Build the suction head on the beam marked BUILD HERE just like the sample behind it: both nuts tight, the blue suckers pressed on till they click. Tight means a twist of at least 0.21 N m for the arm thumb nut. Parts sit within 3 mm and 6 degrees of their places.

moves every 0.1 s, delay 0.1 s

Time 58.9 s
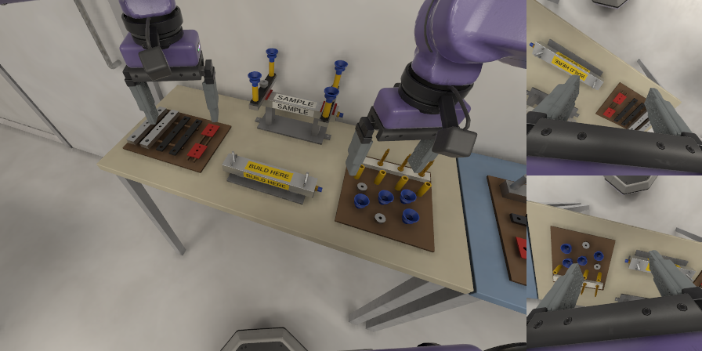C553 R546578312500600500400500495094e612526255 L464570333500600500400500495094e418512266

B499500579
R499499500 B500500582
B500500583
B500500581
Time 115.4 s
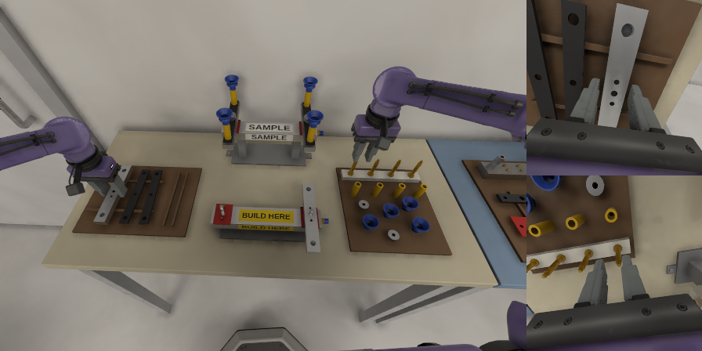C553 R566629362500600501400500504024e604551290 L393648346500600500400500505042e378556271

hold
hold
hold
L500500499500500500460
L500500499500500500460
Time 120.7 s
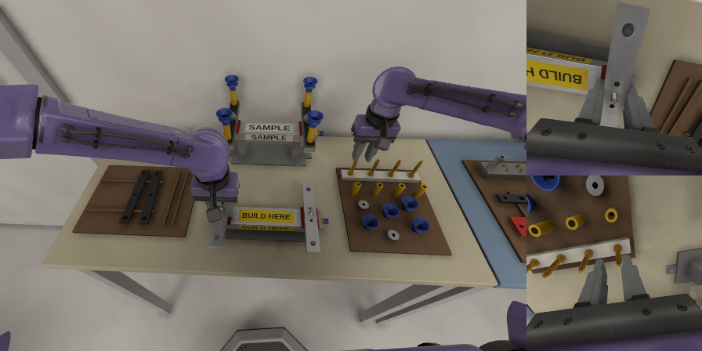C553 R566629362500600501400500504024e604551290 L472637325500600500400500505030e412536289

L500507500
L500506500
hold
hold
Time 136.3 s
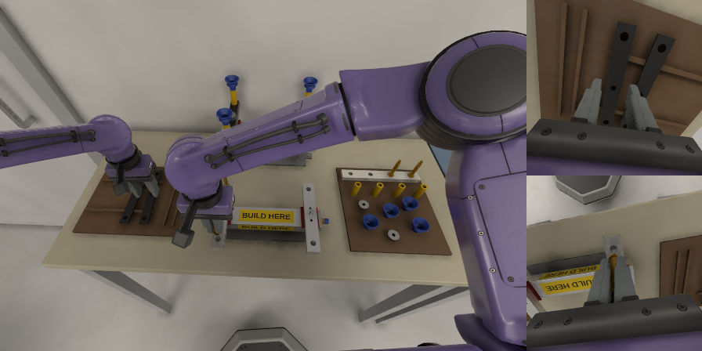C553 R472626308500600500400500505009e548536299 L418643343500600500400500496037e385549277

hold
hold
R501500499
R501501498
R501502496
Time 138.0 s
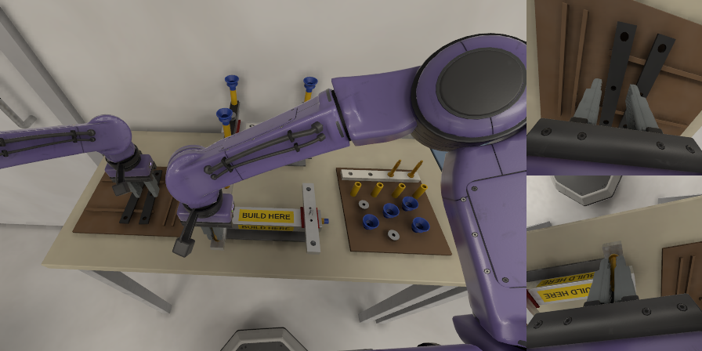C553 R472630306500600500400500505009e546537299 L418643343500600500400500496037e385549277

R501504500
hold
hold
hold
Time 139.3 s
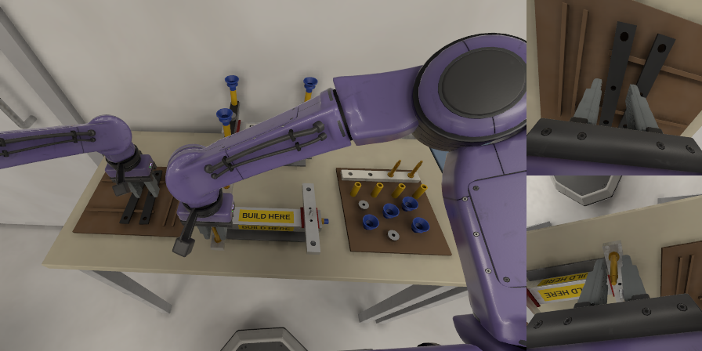C553 R472628306500600500400500505024e547537299 L418644343500600500400500496037e385549277

R510447504e520479489
R522458509e529484492
R538475517e539491496
R553492524e549499499
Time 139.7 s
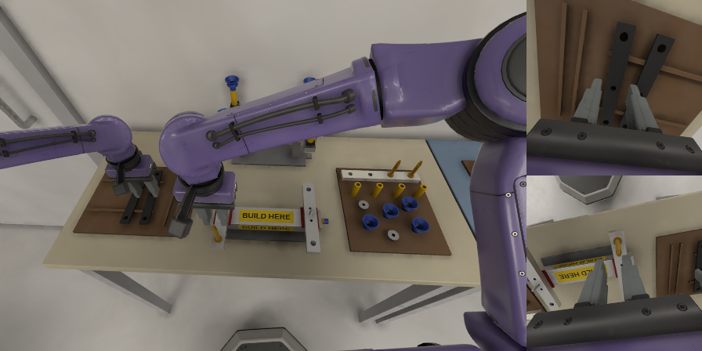C553 R475613308500600501400500505024e553531296 L418644343500600500400500496037e385549277

R563503529e556504500
R568508531e559509499
R570511531e559512496
R571512532e558514493
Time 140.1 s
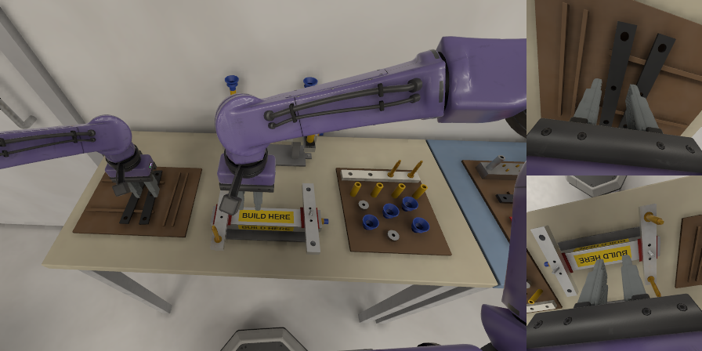C553 R493613316499600500400499505024e568531296 L418644343500600500400500496037e385549277

R571512532e556517491
R571512532e554518488
R572512532e551520486
R572512532e548521484
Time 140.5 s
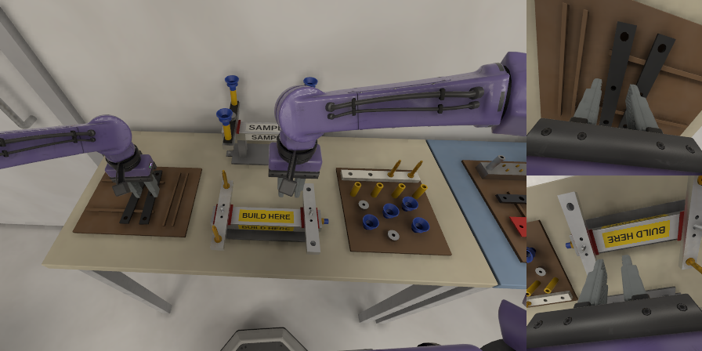C553 R515616326499600500400499505024e586535293 L418644343500600500400500496037e385549277

R572512532e544522483
R572512532e540522483
R572513532e536523483
R572512533e532522483
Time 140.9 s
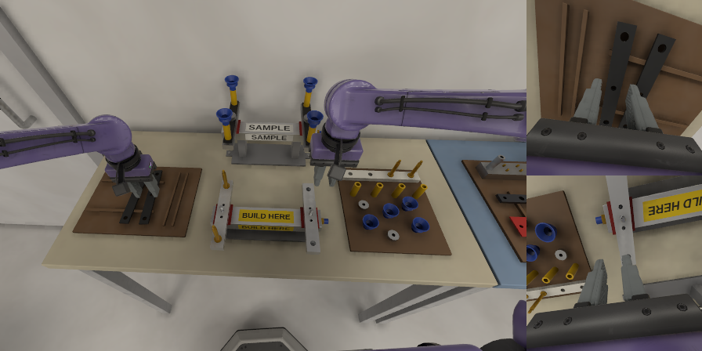C553 R537620336499600500400499505024e601542288 L418643343500600500400500496037e385549277

R571512533e527522485
R572512533e523521486
R572512532e519519488
R572512532e515518491
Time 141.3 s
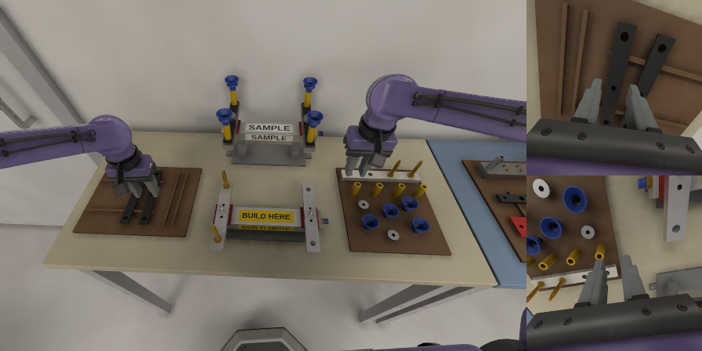C553 R558623346499600500400499505024e610549283 L418643343500600500400500496037e385549277

R572512532e512517494
R570512531e508515497
R567511530e504514501
R557509526
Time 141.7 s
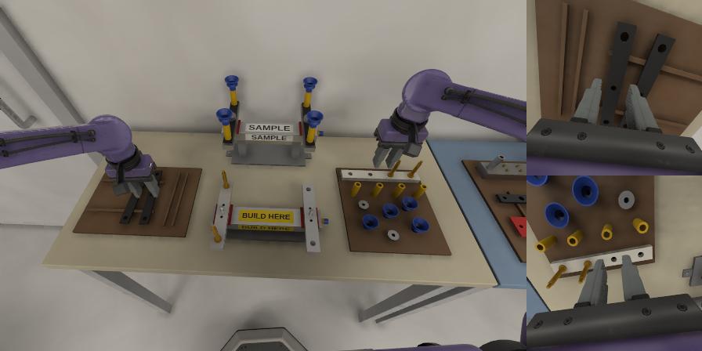C553 R580627355499600500400499505024e614554281 L418643343500600500400500496037e385549277

R544507520
R528504513
R515502507
hold
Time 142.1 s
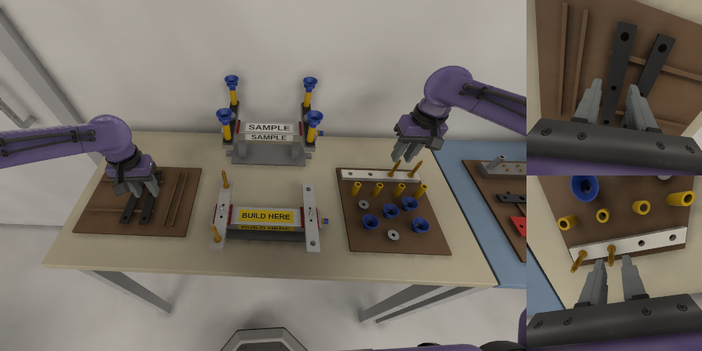C553 R593629361499600500400499505024e614557282 L418643343500600500400500496037e385549277

hold
R501500501
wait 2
R500506500
R499514500
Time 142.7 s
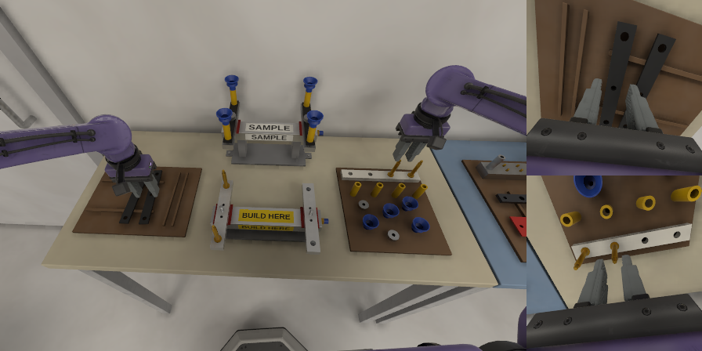C553 R594629362500600500400500505024e614557282 L418643343500600500400500496037e385549277

R499526499
R500535499
R500535500
R500530500
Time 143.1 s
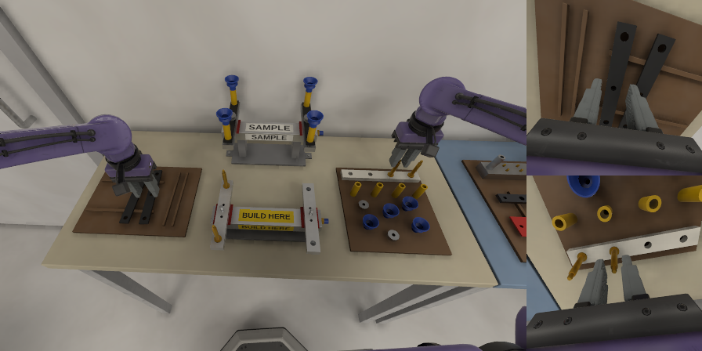C553 R594637362500600500400500505024e614559283 L418643343500600500400500496037e385549277

R500519500
hold
hold
hold
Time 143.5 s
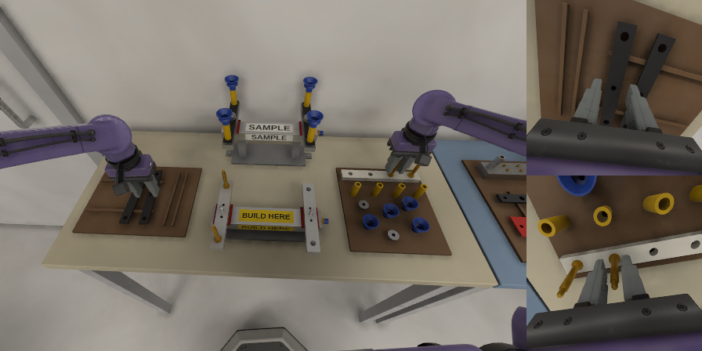C553 R594643362500600500400500505024e613561284 L418643343500600500400500496037e385549277

hold
R500500500500500500476
hold
hold
hold
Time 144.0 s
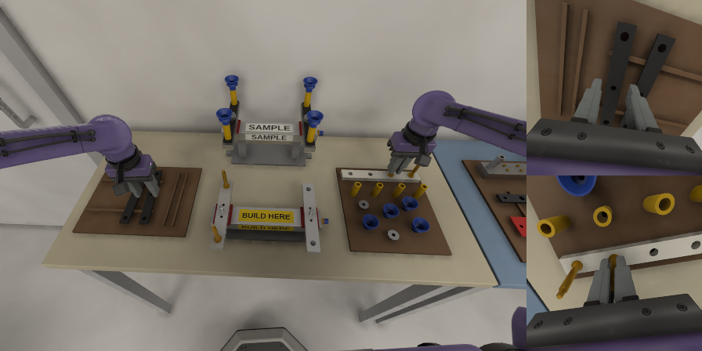C553 R594643362500600500400500505009e613561284 L418643343500600500400500496037e385549277

R500499500
R500493500e502501498
R499486500
R497472499
R492461498
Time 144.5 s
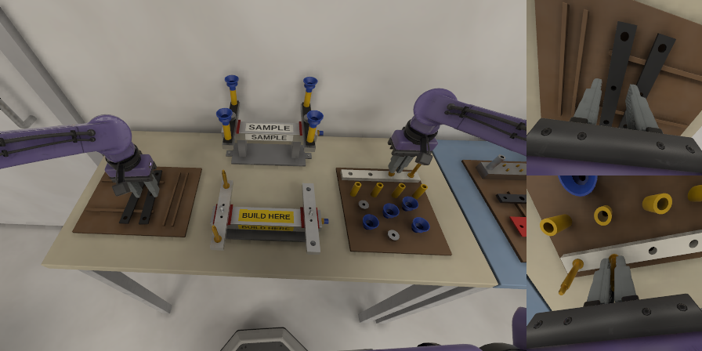C553 R594641362500600500400500505009e614561284 L418643343500600500400500496037e385549277

R479460494
R464467489e498485498
R448479485e495487501
R437488482e491488506
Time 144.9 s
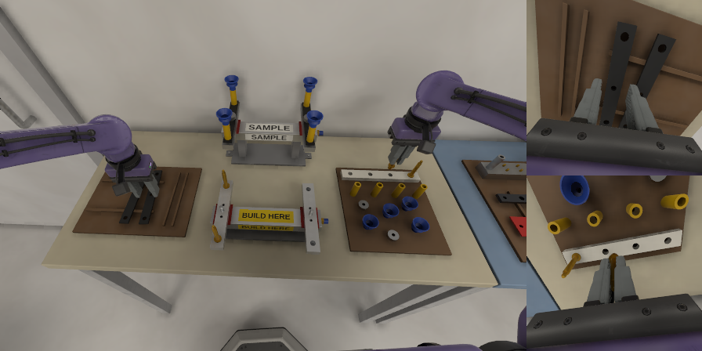C553 R588630360500600500400500505009e614557282 L418643343500600500400500496037e385549277

R431493480e487487510
R429496479e484486512
R428496479e480486515
R429497479e476486517
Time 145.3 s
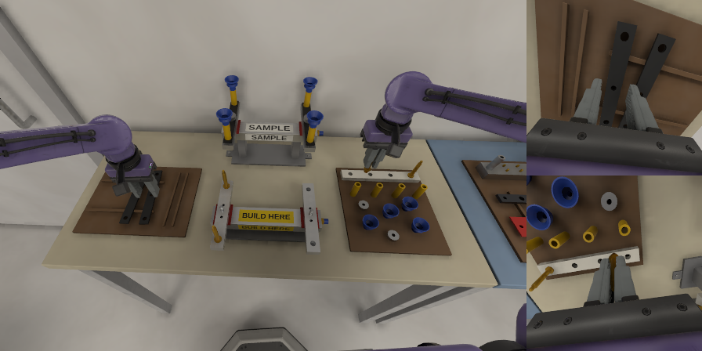C553 R567627354501600500400500505009e611553284 L418644343500600500400500496037e385549277

R428497479e473487519
R429497479
R432497480
R438498481
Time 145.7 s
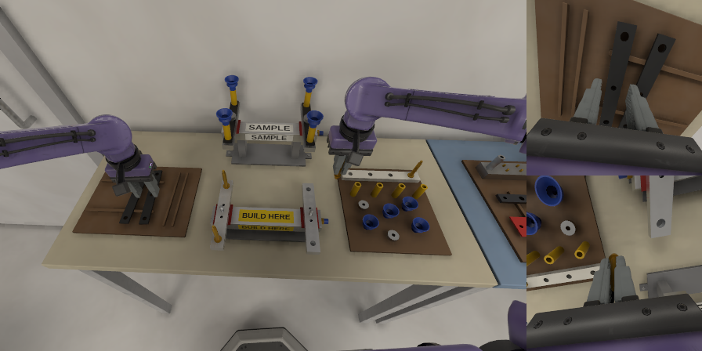C553 R545627348500600500400500505009e603549290 L418643343500600500400500496037e385549277

R450498485e473491514
R464498489
R479499494
hold
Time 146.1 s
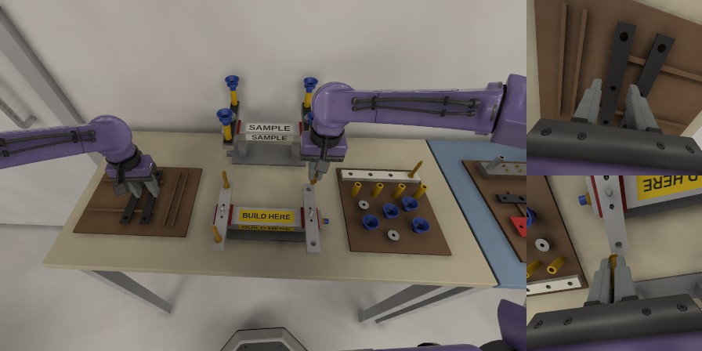C553 R530626344500600500400500505009e594545295 L418644343500600500400500496037e385549277

hold
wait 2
R500500499
R500501497
R500501496
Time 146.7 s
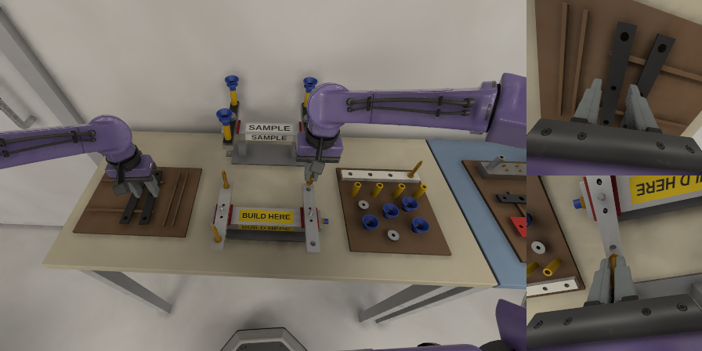C553 R528626343500600500400500505009e592545296 L418644343500600500400500496037e385549277

R500502495
R500502495
R500503494
R500503495
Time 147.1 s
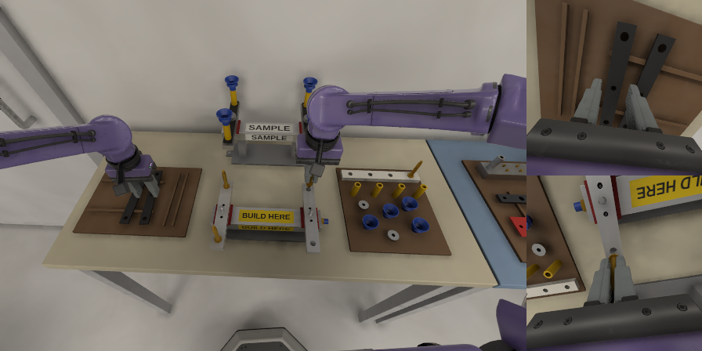C553 R528627342500600500400500505009e593545295 L418644343500600500400500496037e385549277

R500504497
R500505498
R500506499
R500507499
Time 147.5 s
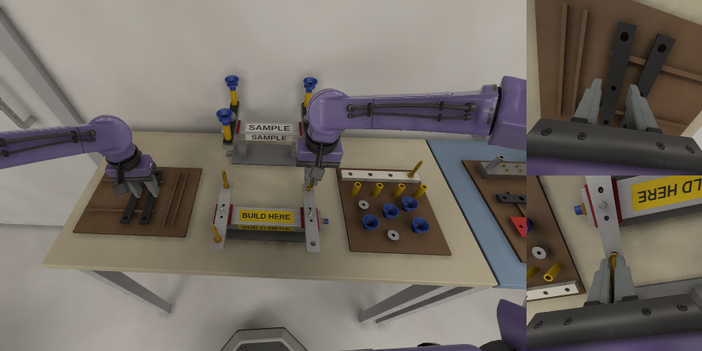C553 R528628341500600500400500505009e593545295 L418644343500600500400500496037e385549277

R500507500
R501506500
R500506500
R500505500
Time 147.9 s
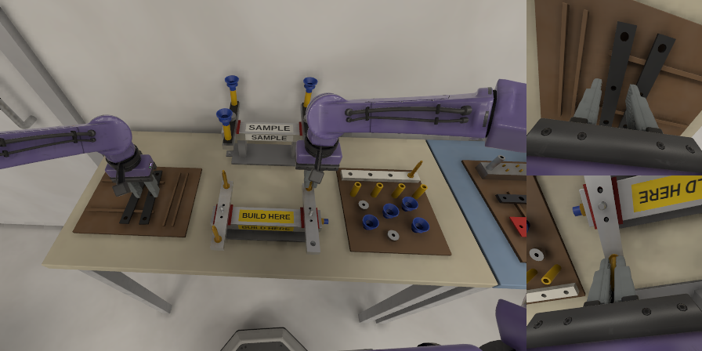C553 R528630341500600500400500505009e593546296 L418644343500600500400500496037e385549277

hold
hold
hold
hold
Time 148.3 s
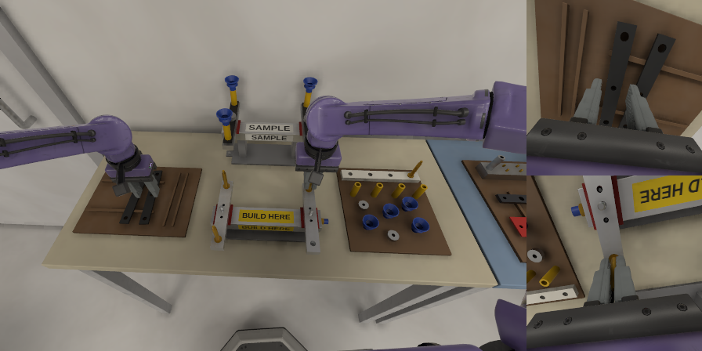C553 R528631341500600500400500505009e592546296 L418644343500600500400500496037e385549277

R500500500500500500515
hold
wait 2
R500496500
R500490500
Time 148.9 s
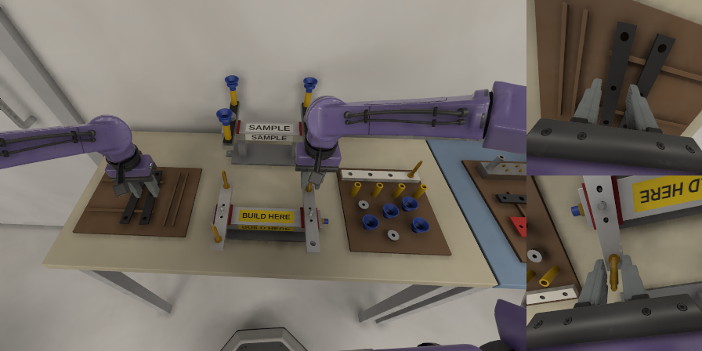C553 R528631341500600500400500505024e592546296 L418644343500600500400500496037e385549277

R500477500e504493494
R500461499e504487491
R503450500e506483487
R509448501e507482485
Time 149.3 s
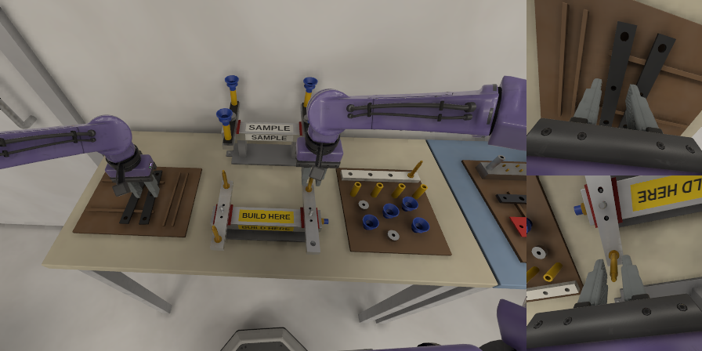C553 R528626341500600500400500505024e593544295 L418644343500600500400500496037e385549277

R521459505e513488484
R537477509e521499484
R552495513e529509484
R563508516e533517483
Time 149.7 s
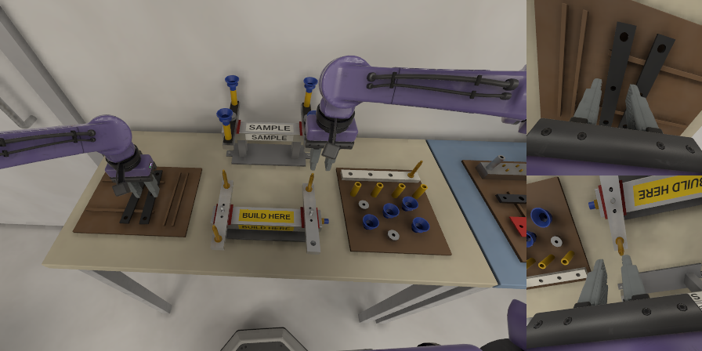C553 R533612342500600501400500505024e597540290 L418644343500600500400500496037e385549277

R570514517e534521482
R572517518e532523482
R573517518e529523483
R573518518e525522484
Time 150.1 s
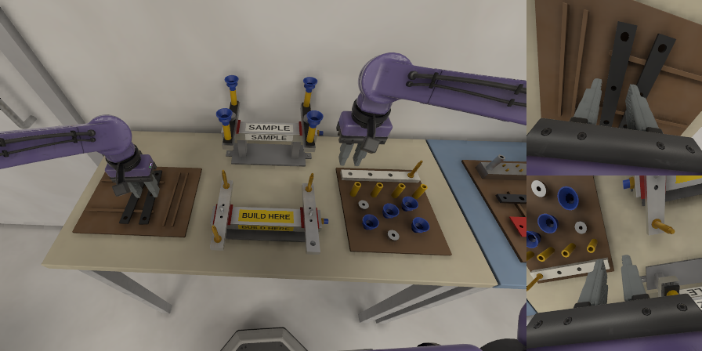C553 R553615347499600500400499505024e607546284 L418643343500600500400500496037e385549277

R573518518e521521486
R573519518e518520487
R573518518e514518490
R574518518e511517493
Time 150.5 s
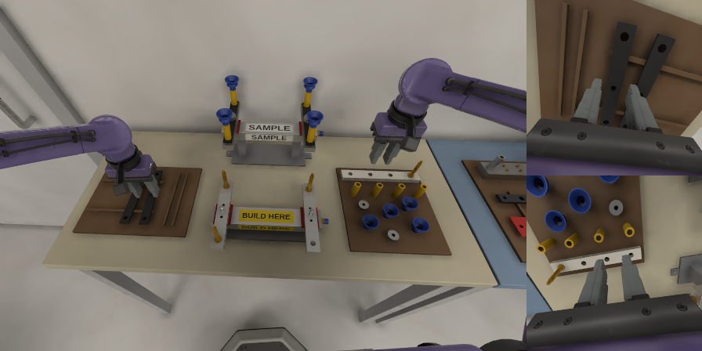C553 R575621353499600500400499505024e614552280 L418643343500600500400500496037e385549277

R572517517e508515496
R568516516e505514499
R558514514e502512502
R545511511
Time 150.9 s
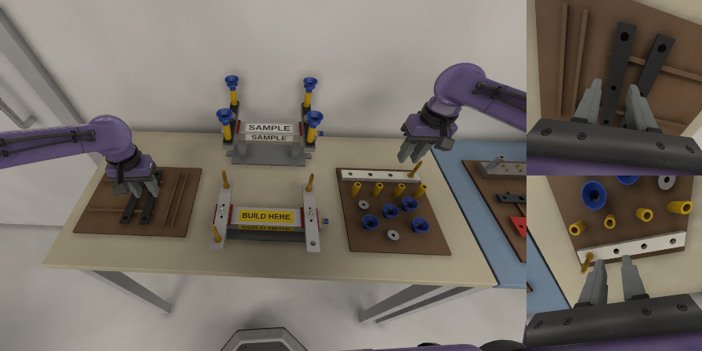C553 R597626358499600500400499505024e617557278 L418644343500600500400500496037e385549277

R529507508
hold
R506501502
hold
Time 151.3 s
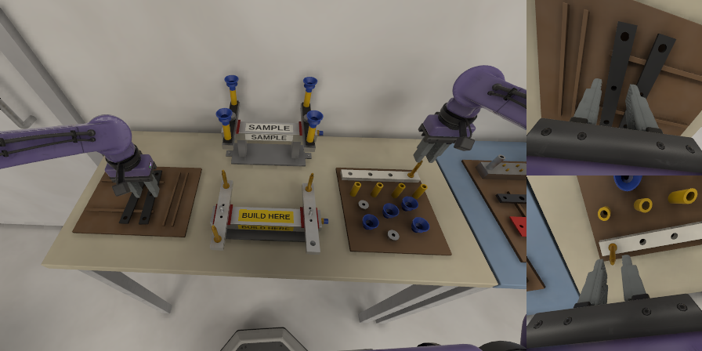C553 R609629361500600500400500505024e617560279 L418643343500600500400500496037e385549277

hold
hold
R500506500
R499514499
R499526499
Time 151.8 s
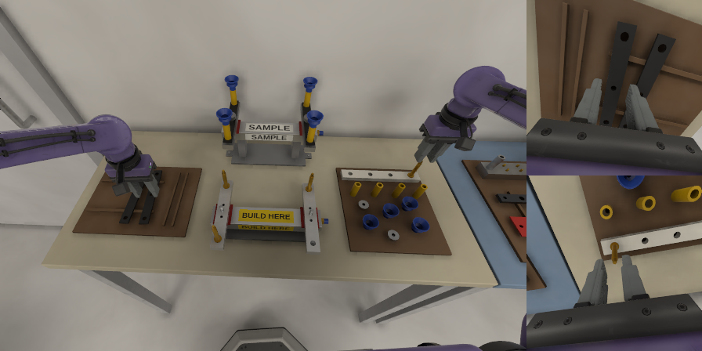C553 R609630361500600500400500505024e617560279 L418643343500600500400500496037e385549277

R500534499
R500535500
R500530500
R500519500
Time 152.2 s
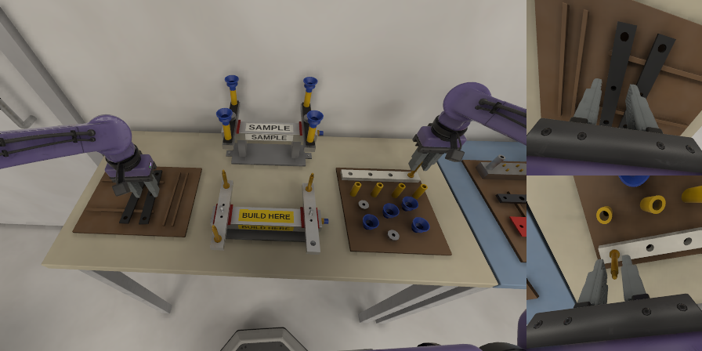C553 R609639361500600500400500505024e617562280 L418643343500600500400500496037e385549277

R500510500
hold
hold
hold
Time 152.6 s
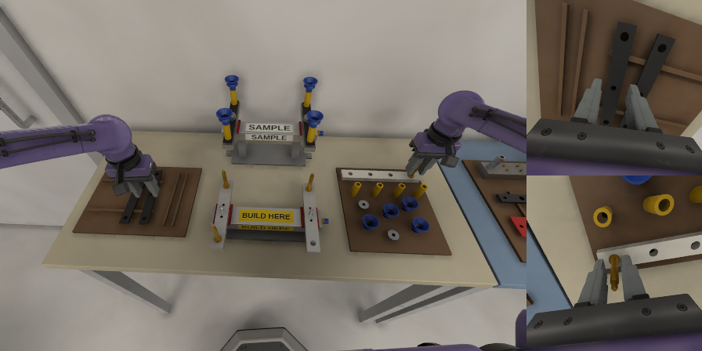C553 R609643361500600500400500505024e616563281 L418643343500600500400500496037e385549277

R500500500500500500476
hold
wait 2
R500498500
R500494500
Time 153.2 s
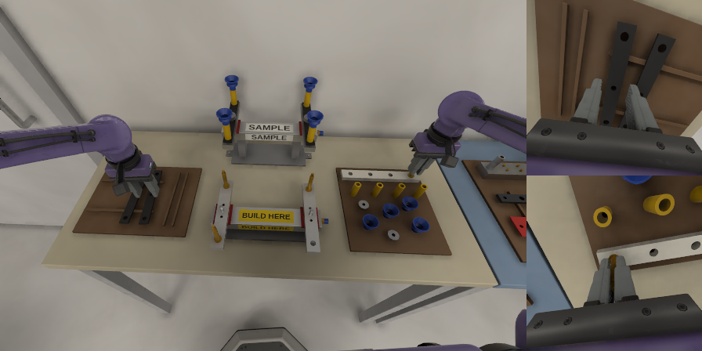C553 R609643361500600500400500505009e616563281 L418643343500600500400500496037e385549277

R499486500
R498473498
R494462496e505491491
R483461488
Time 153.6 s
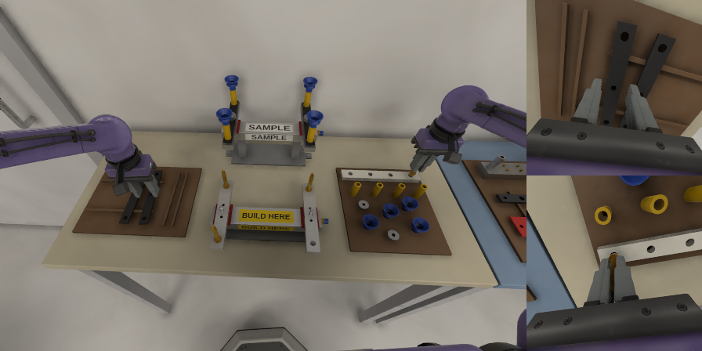C553 R609638361500600500400500505009e617562280 L418643343500600500400500496037e385549277

R471467480
R458478471
R449488465
R443494461
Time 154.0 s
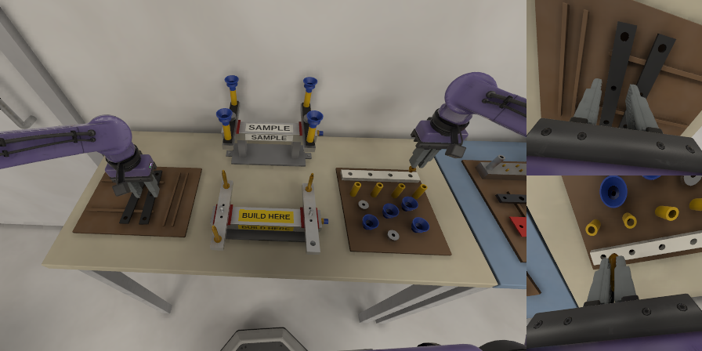C553 R600629355500600501400500505009e619559275 L418643343500600500400500496037e385549277

R439497459e507498487
R439498458
R438498458
R439498458
